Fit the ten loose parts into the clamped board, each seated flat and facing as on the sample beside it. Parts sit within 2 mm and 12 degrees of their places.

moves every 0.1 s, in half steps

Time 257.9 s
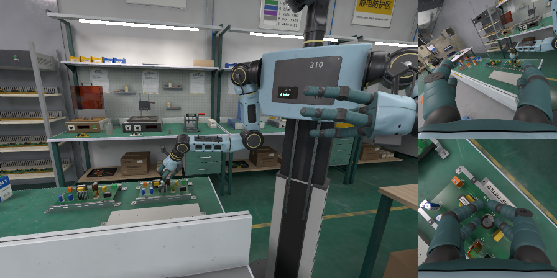C515 R449607472456585528554500584002t519488628i519507627m481518630r481482630e550554462 L554512345418507556554543573112t519566631i519434631m481434631r481566631e664530348

R500506502m500488496
R500506502t500497501i500504502m500492498r500507498
Rt500491502i500512504m500500499r500499500
Rt500488502i500517504m500506500r500494500
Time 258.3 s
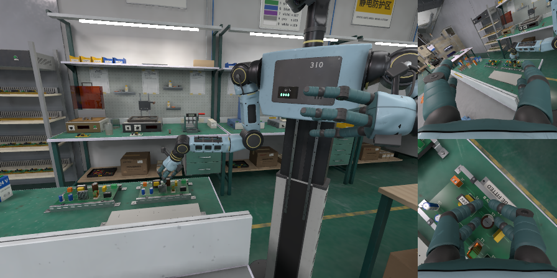C515 R449608472456585528554500584012t519484630i519512629m481519631r481481630e550554462 L554512345418507556554543573112t519566631i519434631m481434631r481566631e664530348

Rt500490502i500515503m500507501r500493501
Rm500506501r500494501
Rr500497501
Rm500501500r500499500
hold
R502500502
hold
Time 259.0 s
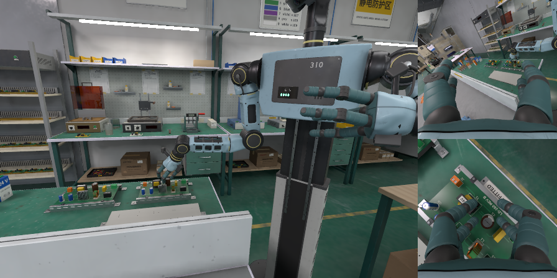C515 R450608472456585528554500584032t519476631i519524631m481525631r481475631e550554462 L554512345418507556554543573112t519566631i519434631m481434631r481566631e664530348

R502494502
R500484502
R500472502
R502464500t500494500i500506500m500505500r500494500e501498504
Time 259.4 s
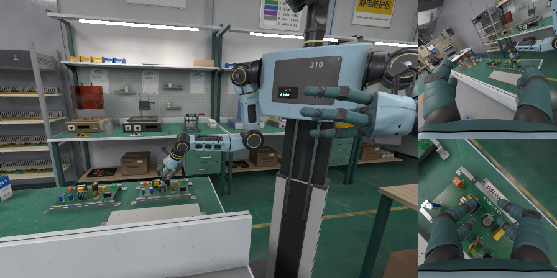C515 R450606472456585528554500584032t519476631i519524631m481525631r481475631e550554462 L554512345418507556554543573112t519566631i519434631m481434631r481566631e664530348

R510460488500498500500t500489500i500511500m500511500r500489500e510498515
R522460472500494502500e519496527
R538460449500488502500t500493500e533492541
R551458429500482502500i500504500e538488549
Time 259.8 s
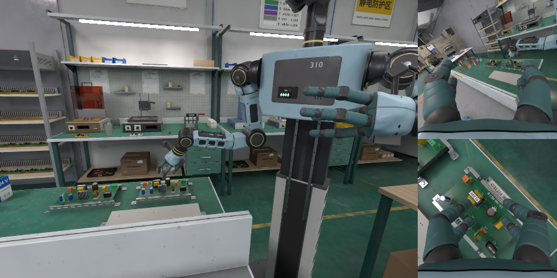C515 R453598466454585527550500587053t519465631i519534631m481535631r481465631e553554466 L554512345418507556554543573112t519566631i519434631m481434631r481566631e664530348

R563456415502478502500e540484548
R570458408502476502500e535484551
R572458405501476504500e534484535
R572458405501476504500e525486532
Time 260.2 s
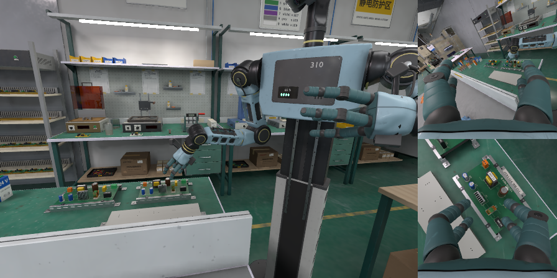C515 R465591450449583521538500593055t519464631i519535631m481535631r481465631e559551474 L554512345418507556554543573112t519566631i519434631m481434631r481566631e664530348

R572458405500476502500e518488525
R570458406500476502500e515490516
R567462410498478502500e516494501
R562464417498480502500e508498501
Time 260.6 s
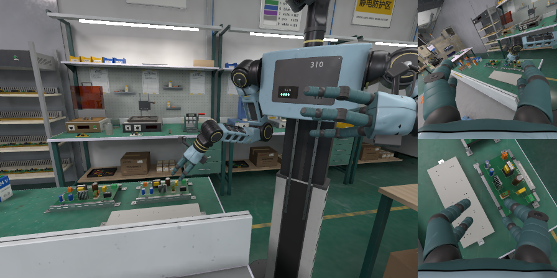C515 R476584434445582515525500597055t519464631i519535631m481535631r481465631e563549477 L554512345418507556554543573112t519566631i519434631m481434631r481566631e664530348

R552470433500484502500e500500502
R538474449500486502500e487502508
R524484470e487504508
hold
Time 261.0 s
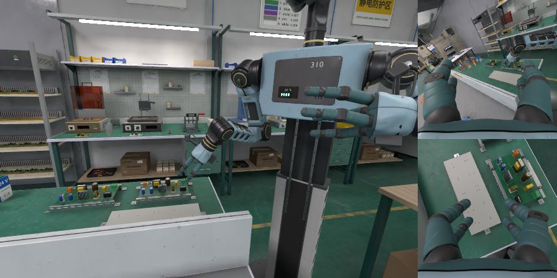C515 R482580426443581511519500598055t519464631i519535631m481535631r481465631e562549478 L554512345418507556554543573112t519566631i519434631m481434631r481566631e664530348

hold
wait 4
R499500504
hold
hold
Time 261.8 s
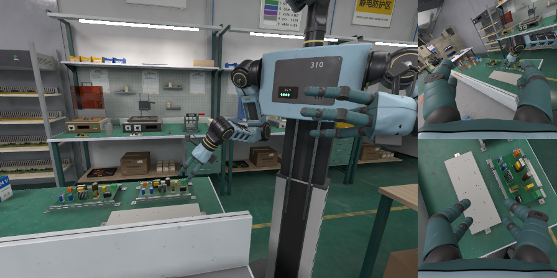C515 R482580425443581511518500598055t519464631i519535631m481535631r481465631e561550478 L554512345418507556554543573112t519566631i519434631m481434631r481566631e664530348

R500500502
hold
hold
hold
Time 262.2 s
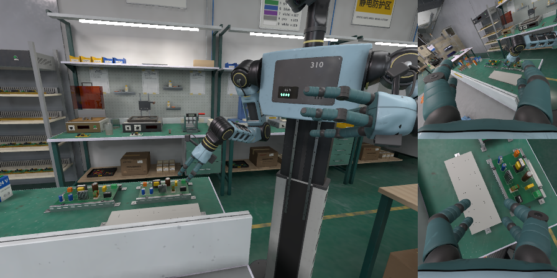C515 R482580425443581511518500598055t519464631i519535631m481535631r481465631e561550478 L554512345418507556554543573112t519566631i519434631m481434631r481566631e664530348

hold
hold
hold
hold
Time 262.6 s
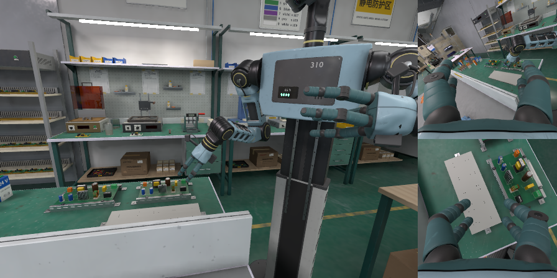C515 R482580425443581511518500598055t519464631i519535631m481535631r481465631e561550478 L554512345418507556554543573112t519566631i519434631m481434631r481566631e664530348

done
